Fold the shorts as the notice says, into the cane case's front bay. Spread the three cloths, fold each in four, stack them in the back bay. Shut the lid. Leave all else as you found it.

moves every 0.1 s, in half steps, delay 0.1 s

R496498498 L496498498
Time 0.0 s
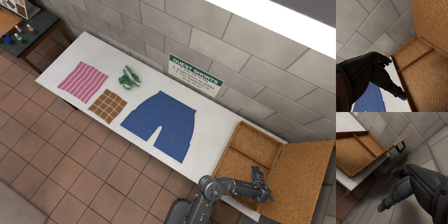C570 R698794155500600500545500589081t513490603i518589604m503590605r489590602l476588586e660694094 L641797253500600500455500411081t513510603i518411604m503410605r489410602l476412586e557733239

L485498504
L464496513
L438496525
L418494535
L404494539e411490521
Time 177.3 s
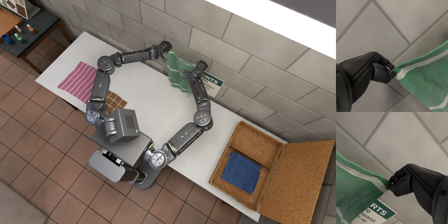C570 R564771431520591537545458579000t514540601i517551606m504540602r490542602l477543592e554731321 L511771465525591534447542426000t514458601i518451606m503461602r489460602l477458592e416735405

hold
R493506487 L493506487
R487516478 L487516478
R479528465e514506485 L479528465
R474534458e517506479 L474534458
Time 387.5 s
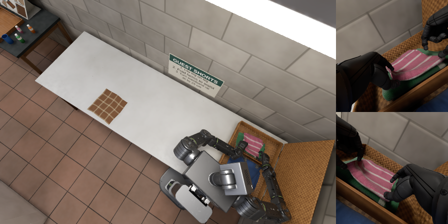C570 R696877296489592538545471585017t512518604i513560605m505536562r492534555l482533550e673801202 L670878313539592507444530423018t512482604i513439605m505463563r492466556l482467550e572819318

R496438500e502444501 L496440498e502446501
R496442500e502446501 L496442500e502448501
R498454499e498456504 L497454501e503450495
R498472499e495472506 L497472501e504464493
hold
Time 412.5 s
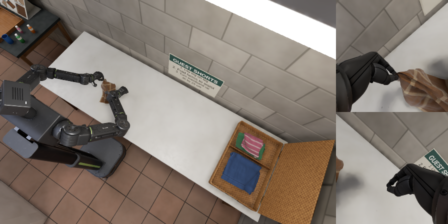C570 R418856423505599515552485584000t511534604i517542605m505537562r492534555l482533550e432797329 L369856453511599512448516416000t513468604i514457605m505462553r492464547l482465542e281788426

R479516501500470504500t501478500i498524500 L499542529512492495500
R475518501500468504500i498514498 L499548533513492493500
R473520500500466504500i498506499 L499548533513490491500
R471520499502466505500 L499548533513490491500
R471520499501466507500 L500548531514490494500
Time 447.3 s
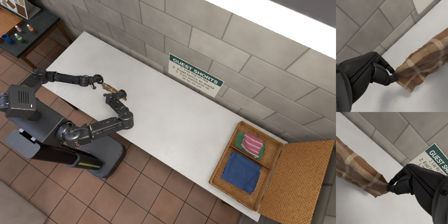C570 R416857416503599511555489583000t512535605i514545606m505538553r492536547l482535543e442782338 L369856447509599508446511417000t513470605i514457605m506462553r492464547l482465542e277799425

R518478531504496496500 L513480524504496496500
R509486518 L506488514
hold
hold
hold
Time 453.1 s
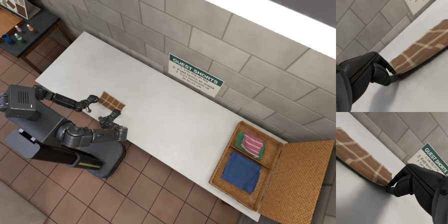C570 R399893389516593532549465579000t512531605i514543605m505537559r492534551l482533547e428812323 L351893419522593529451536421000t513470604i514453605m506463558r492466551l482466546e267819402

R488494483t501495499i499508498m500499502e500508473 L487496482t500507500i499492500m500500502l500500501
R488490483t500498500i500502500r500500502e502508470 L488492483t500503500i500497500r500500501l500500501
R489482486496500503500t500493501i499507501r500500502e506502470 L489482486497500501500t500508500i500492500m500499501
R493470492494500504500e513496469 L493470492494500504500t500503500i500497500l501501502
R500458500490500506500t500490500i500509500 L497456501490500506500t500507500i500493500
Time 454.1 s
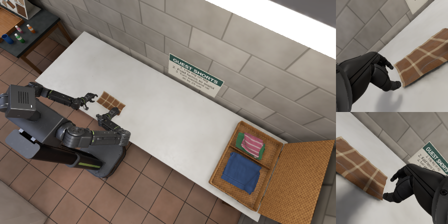C570 R399879388510597523552475582024t513514605i513565605m505536562r492534556l482533550e434808316 L350880418516597519449525418024t512486604i513435605m506463562r492467555l483468550e262814406

R517462533 L519462534490500506500
R509480518
hold
R498498499500500500500
hold
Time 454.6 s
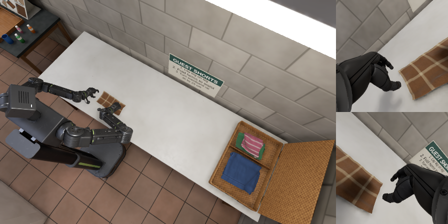C570 R402872394506598516552483583025t513513605i513565605m505536562r492534556l482533550e437803319 L354872424512598513448517416025t512486604i513435605m506463562r492467555l483468550e264809412

R500502500 L501500498
R507502499503494504500e513486493 L513502488500498496500
R517500497505486507500i500501500 L527500478500494491500t501501500
R530500497508476511500 L543500463500490487500
R539500497509470513500t500499500 L557500453499486484500t500501500i500499500
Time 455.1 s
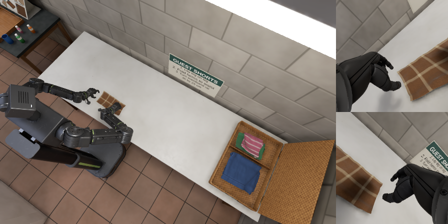C570 R403872394504598518550483585025t513513605i513565605m505536562r492534556l482533550e439801318 L356872423514598513449518416025t512486604i513435605m506463562r492467555l483468550e266811412

R545500495510468516500 L565502445498484481500e559544467
R546500494512466517500i500501500 L568500444499484479500t500501500
R546498494512466517500 L568500444499484479500
R546500494512466517500t500499500 L568500444499486479500t500501500i500499500e556552432
R545500495510466516500 L568500444499486479500e553556412
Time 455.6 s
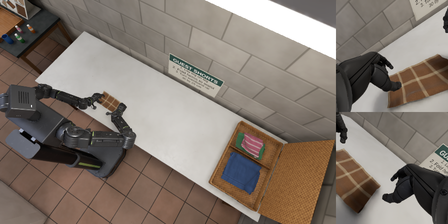C570 R413872393488596525531480593027t513512605i513567605m505536562r492534556l482533550e445793308 L370872412525596515462524411026t513488604i513434605m506463562r492467555l483468550e277820404

R545500495510466516500 L566500444499484479500t500501500e551554398
R545498495510466516500 L566500444499484479500e554548393
R545500495510468516500 L564500447499484479500e557536403
R536500495508472515500 L554502455499488484500
R527500495505480512500 L539500466499490488500
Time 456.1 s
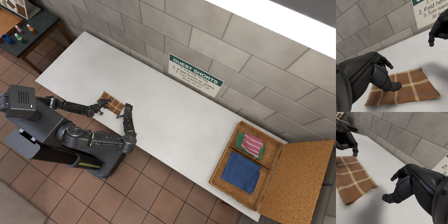C570 R422872392470592526509475596027t513512605i513567605m505536562r492534556l482533550e445793301 L386872400537591517476527407028t513488604i513433605m506463562r492467555l483468550e288831384

R513500497504488506500 L521500481499494493500
hold
R497498501
hold
R497498501 L498500499
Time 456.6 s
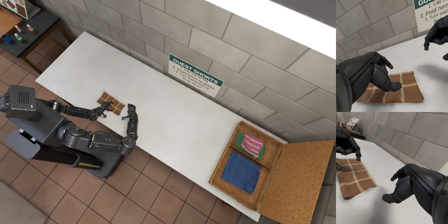C570 R426872391463589526501473596027t513512605i513567605m505536562r492534556l482533550e443796299 L391872395541589518482528406028t513488604i513433605m506463562r492467555l483468550e293832378

hold
hold
B500499502
B499494508
B498488517
B496481527
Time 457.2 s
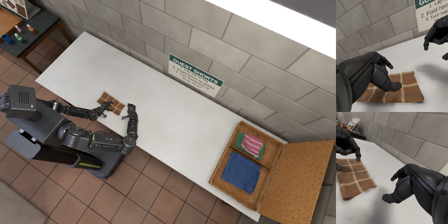C570 R426872392463589525500473596027t513512605i513567605m505536562r492534556l482533550e444796300 L391872395541589519484527405028t513488604i513433605m506463562r492467555l483468550e294832377

B496475535
B495470543
B494465551
B494460559
B494455565
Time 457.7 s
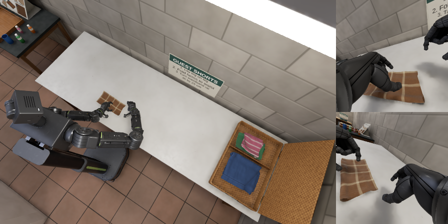C570 R425872398459589519485473595027t513512605i513567605m505536562r492534556l482533550e456796307 L390872395538589525498527404028t513488604i513433605m506463562r492467555l483468550e297832364

B493451570
B492448575
B493445579
B493442582
B493441584
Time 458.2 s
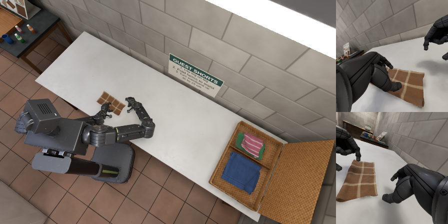C570 R422872406456589508460473588027t513512605i513567605m505536562r492534556l482533550e475796326 L389872394530589534524528407028t513488604i513433605m506463562r492467555l483468550e307832340

B492441584
B493441584
B493442583
B493444581
B492446577
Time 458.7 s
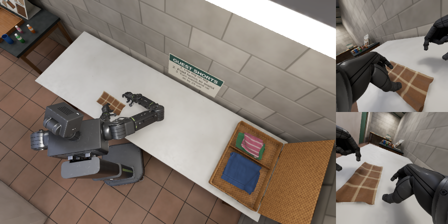C570 R417872414455589494436473572027t513512605i513567605m505536562r492534556l482533550e491796355 L389872393518589542551528419028t513488604i513433605m506463562r492467555l483468550e327832317

B493449573
B494452568
B494456562
B494461556
B494467548
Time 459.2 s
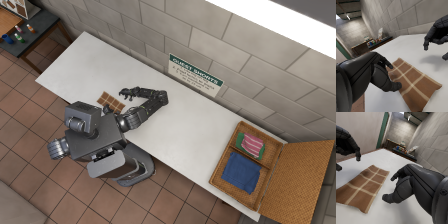C570 R411872420458589483420473553027t513512605i513567605m505536562r492534556l482533550e497796382 L389872393507589545570528434028t513488604i513433605m506463562r492467555l483468550e349832302

B495473540
B496478531
B497484523
B498491514
hold
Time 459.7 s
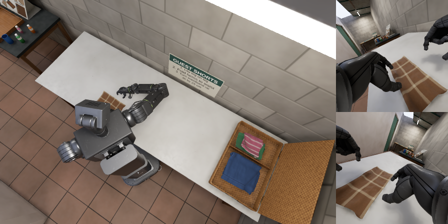C570 R407872422461589478414473543027t513512605i513567605m505536562r492534556l482533550e498796396 L389872392501589545577528443028t513488604i513433605m506463562r492467555l483468550e361832297

hold
hold
hold
hold
R489504499499500497500 L490502506499500497500
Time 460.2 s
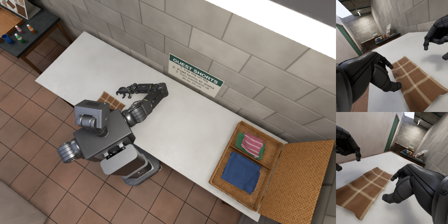C570 R406872421461589478414473543027t513512605i513567605m505536562r492534556l482533550e497796397 L388872392501589545578528443028t513488604i513433605m506463562r492467555l483468550e362832296

R471508499498500495500 L478508513496500494500
R453516499496502491500 L463516520494502490500
R444522501495502488500 L456524525492502489500
R444528501494502486500 L456530525490502488500
R446532500494502486500 L460532527490502488500
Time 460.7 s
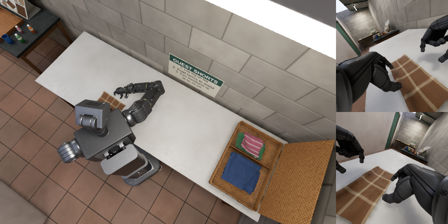C570 R399875422465590475413479544027t513512605i513567605m505536562r492534556l482533550e490796401 L383875396507591542578521442028t513489604i513433605m506463562r492467555l483468550e360831298

R453534501494502486500 L464534522491502487500
R455538500494502486500 L467536522491502487500
R460540500495500484500 L471540519491502487500
R462544499495500484500 L473544518491500487500e489488530
R470548501495500484500 L479548514491500487500
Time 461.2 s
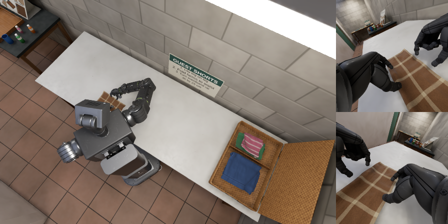C570 R389884422475592470411491546027t513512605i513567605m505536562r492534556l482533550e473796405 L376884401516592535579509439028t513489604i513433605m506463562r492467555l483468550e357830303

R478550500494502486500 L484550510491500487500
R487544498496500489500 L491544504
R495534497498500495500 L498534499496500496500
R500520496 L499520497
hold
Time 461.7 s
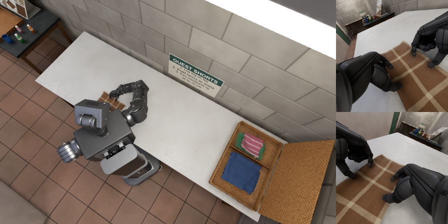C570 R386894423482593467411500546027t513512605i513567605m505536562r492534556l482533550e461801403 L373894403523593530579500439028t513489604i513433605m506463562r492467555l483468550e357828308

R502502496
L501500498
hold
Rt499498500i500501500
hold
R500504496 L499502497
hold
Ri499501500
Rt499502500i500498500 L500502500t500497500i500502500
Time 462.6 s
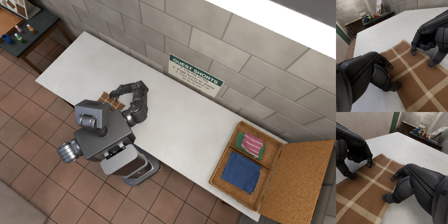C570 R386894423483593467411500546027t513512604i513567605m505536562r492534556l482533550e460801403 L373894403523593530579500439028t513488604i513433605m506463562r492467555l483468550e358828308

Rt499505500i499495500 L500502500t500495500i500505500
Ri500495500 Lt499495500
Ri500495500 Lt499495500i500505500
Rt499504500i500495500 Li500504500
Rt499504500i500494500 Lt499496500i500504500
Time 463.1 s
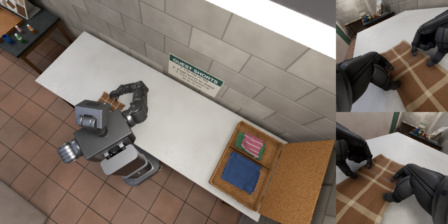C570 R386894423482593467411500546023t514514605i513563606m505536562r492534556l482533550e460802403 L373894403523593530579500439022t514485604i513437605m506463562r492467555l483468550e358828308

Rt499505500 Lt499496500i500504500
Ri500494500 Lt499496500i500504500
Rt499505500i500494500 Lt499495500i500504500
Rt499505500i500494500 Li500504500
Rt499505500i500493500 Lt499495500i500504500
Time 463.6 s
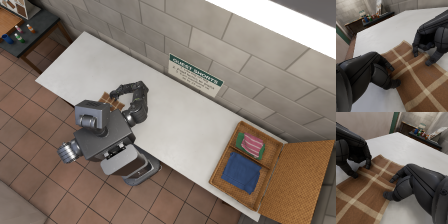C570 R386894423482593467411499546016t514518605i513557606m505536562r492534556l482533550e460802403 L373894403523593530579500439016t514481605i513442605m506463562r492467555l483468550e358828308

Rt498506500i500493500 Lt499495500i500504500
R502504496t498506500i500493500 Lt499495500i500504500
Rt499506499i501492499 Lt498495500i500505500
Rt499506499i501492499 Lt498494500i500505500
Rt499506500i501493499 Lt498494500i500505500
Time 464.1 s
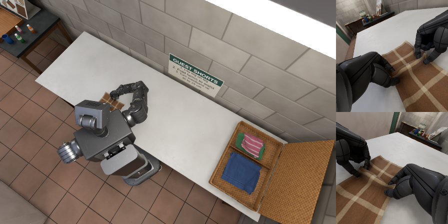C570 R386894423482593467411499546004t514525605i514548606m505536562r492534556l482533550e460802403 L373894403523593530579500439008t514476605i513448606m506463562r492467555l483468550e358828308

Ri500494499 Lt498493499i500505500
Rt498505500i500494499 Lt499492499i501506500
Rt498507499i501494498 Lt499492499i501506499
Rt498506498 Li501508499
Rt499512496i502490496m500500499r500500498l500500499 Lt499494499i501507498
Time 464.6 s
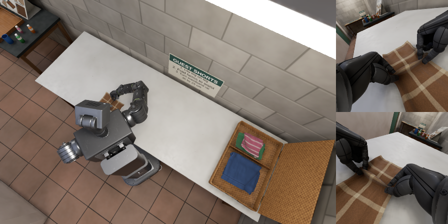C570 R386894423483593467411500546000t515529606i514543605m505536562r492534556l482533550e460801403 L373894403523593530579500439000t514470605i514453606m506463562r492467555l483468550e358828308

Rt500517494i503485494m500500497l500500498 Lt499498499
Rt500517494i503484493r500500497l501500498 Lt499495499i501504499
Rm500500497l501500498 Lt500490497i502510497m500500499r500500499l500499499
Ri503484493m500500497r500500498l501500498 Lt500484494i502515494m500500497r500500497l500500498
Rr500500498l500500498 Lt500482493i502518492
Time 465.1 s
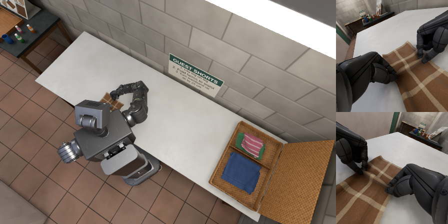C570 R386894423483593467411500546000t514529605i514542605m505536558r492534553l483533547e460801403 L373894403523593530579500439000t514468605i515455606m506463562r492467555l482467549e358828308

Rm500500497r500500498l500500498 Lm500500497l500500498
Rr500500498l500500498 Lm500500497r500500498l501500498
Rm500500498r500500498 Lr500500498
Rm500500498r500500498l500501498 Lm500500497r500500498l500499498
Rm500501498r500501498 Lr500500498l500500498
Lm500500498r500500498l500500498
Rm500501499l500501499 Lm500500498r500499498l500499498
Rr499501499 Ll500499499
Lm500499498
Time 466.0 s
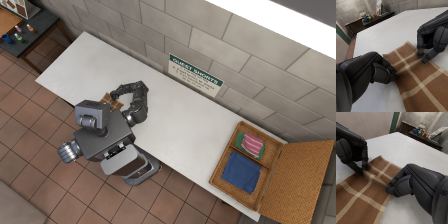C570 R386894423483593467411500546000t515529605i514542605m505538553r492535548l482535543e460801403 L373894403523593530579500439000t515467605i516456606m506463554r492466549l482466544e358828308

Lr499499499l500499499
R499502497r500501499
R499492497 L499492497
R499482497 L499480497r500499499
R499466497 L501462498
R502452496t500517494 L501450498r500499499
R502444496 L500446496
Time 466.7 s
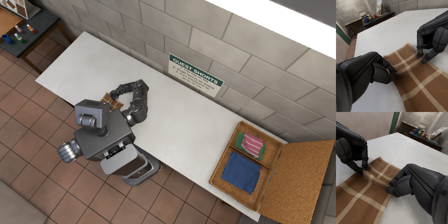C570 R385892423483593467411500546000t515530605i514542605m505538553r492536547l482535542e461799404 L373892403522593529579500439000t514467605i516456606m506462553r492465547l482465543e357828307

R502442496 L500446496
R499444497 L499446497e479494496
R501444498500500500500 L499444497502500501500e480494499
R501446498 L499444497e480494499
R501444498501500503500 L501444498504500502500
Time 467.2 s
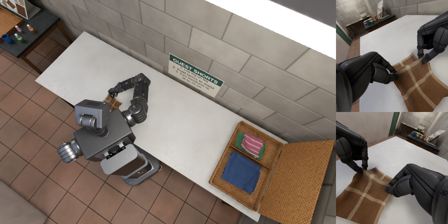C570 R386880423482593467411499546000t515530605i514542605m505538553r492536547l482535542e464787411 L373880403522593530580500439000t514467605i516456606m506462553r492464547l482465542e353828306

R501444498 L501446498
R500444496503500504500 L499446497503500504500
R501444498501500503500 L499446497
R499444497501500503500 L499444497503500504500
R501444498501500503500 L502444496
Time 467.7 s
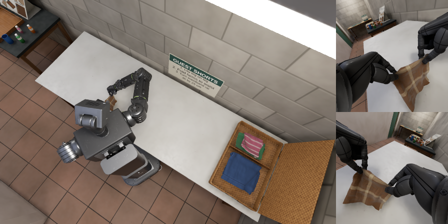C570 R386868423480593468411497546000t515530605i514542605m505538553r492536547l482535542e467776414 L373868403521593531579503439000t514467605i516456606m506462553r492464547l482465542e351827305

R499446497501500503500 L502446496503500504500e487494507
R499454497501500503500 L502456496
R499466497 L499466497
R501480498
hold
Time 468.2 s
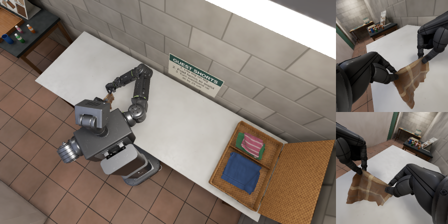C570 R386858423478593469412495546000t515530605i514542605m505538553r492536547l482535542e469767416 L373858403519593533579505439000t514467605i516456606m506462553r492464547l482465542e349826306

L499498497
hold
hold
hold
R500498496
